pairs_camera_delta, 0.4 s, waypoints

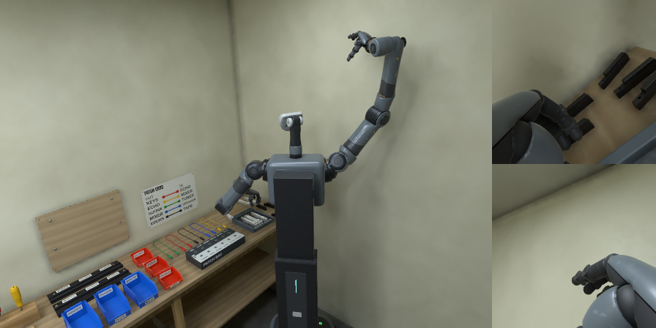R 506 -560 1462, -32 16 93, 20 -95 23, 96, tips 17 -13 122, 29 106 123, 6 107 125, -18 107 121. L 65 287 2196, 12 93 34, -74 31 -60, 38, tips 17 -20 124, 26 -74 125, 6 -73 125, -13 -40 67. Base. Camera 1916, -8 -95 -32

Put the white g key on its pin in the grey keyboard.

R: position x=+0 y=+0 z=+1 | L: position x=-2 y=-40 z=+160 rotation rx=+0.4 ry=+1.5 rz=+1.2 grip=+1 thumb thumb_x=+0 thumb_y=+0 thumb_z=+0 index index_x=+0 index_y=+1 index_z=+0 middle middle_x=+0 middle_y=+0 middle_z=+0 ring ring_x=+0 ring_y=+0 ring_z=+0 | base forward=+0 left=+0 turn_left=+0.0
